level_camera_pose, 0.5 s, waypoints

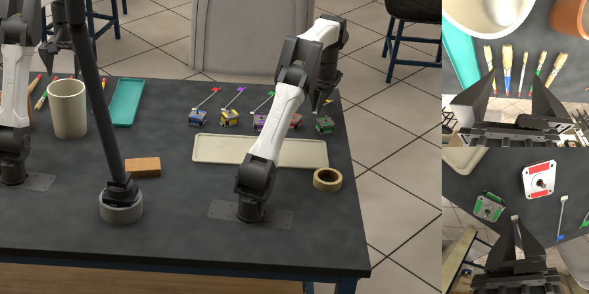R 306 1004 1653, 3 100 8, -87 -1 49, 13. L -411 930 1683, 2 100 -2, -98 2 17, 75. Camera 1050, 2 57 82, 100 -3 0
R577751663503600508413499549013 L397732671502600498402502517075

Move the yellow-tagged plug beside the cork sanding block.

R565734648503600509404500528009
